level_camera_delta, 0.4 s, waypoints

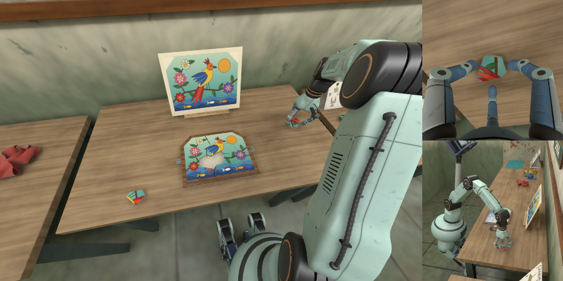R 414 528 496, 0 100 0, -84 0 54, 63, tips 0 -40 146, 34 20 146, -34 20 146. Base. Head -10 55. Camera 561, 0 82 57, 100 0 0

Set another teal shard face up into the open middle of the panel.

R500517500500500500493t500502500i497498500m502499500 E500500
